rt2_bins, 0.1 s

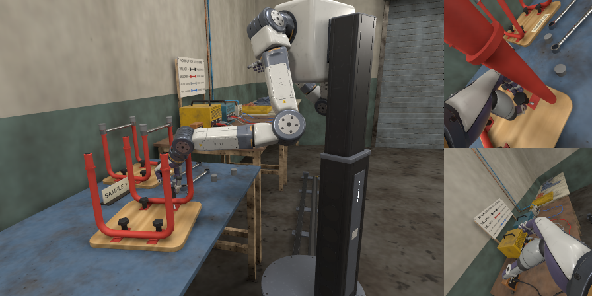R 570 -232 1261, 85 46 -25, 49 -86 11, 96, tips 15 -12 123, 21 106 124, 4 106 125, -13 107 122, -28 104 102. L 268 513 822, 1 -1 -100, -99 -17 0, 25, tips 15 -26 124, 24 -66 125, 6 -66 125, -10 -43 56, -22 -42 50. Base. Camera -559 958 1201, 74 -62 -25, -65 -76 -4

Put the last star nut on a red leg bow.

0 128 128 128 128 128 128 0 128 128 128 128 128 128 128 128 128 128 128 128 128 128 128 128 128 128 128 128 128 227 128 128 128 128 128 128 128 128 128 128 128 128 128 128 128 128 128 128
